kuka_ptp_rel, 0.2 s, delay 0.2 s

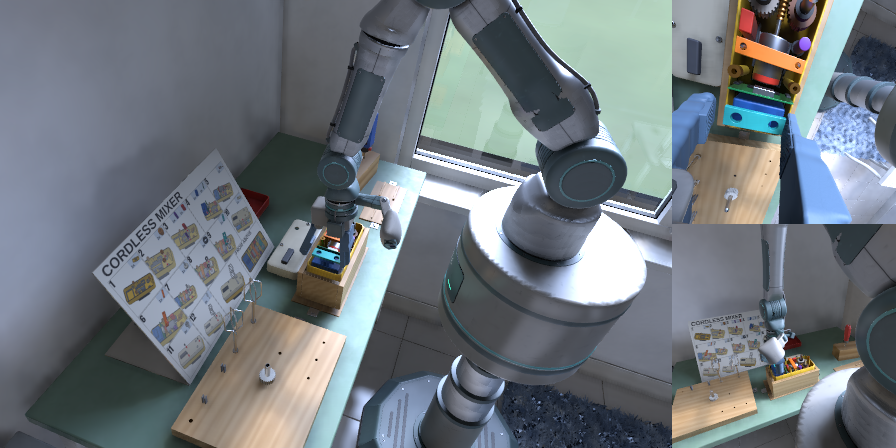R joints -3 43 127 4 18 -83, 408 24 909, -13 1 -99, -98 13 13, 77. Torso joints 319. Base. Camera 351 767 1661, 8 -75 -66, -97 -20 10

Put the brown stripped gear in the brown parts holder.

PTP_REL {A1 0.08, A2 -2.13, A3 0.60, A4 -0.36, A5 1.53, A6 0.30}
